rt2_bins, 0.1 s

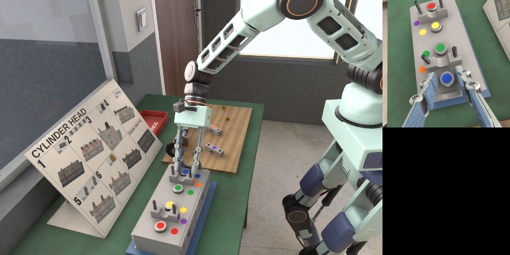R 574 105 95, 19 58 -79, 95 -31 0, 37. Base. Camera 532 778 688, 2 -83 -56, -100 1 -6

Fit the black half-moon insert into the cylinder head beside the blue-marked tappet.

0 128 128 134 128 128 128 175 128 128 128
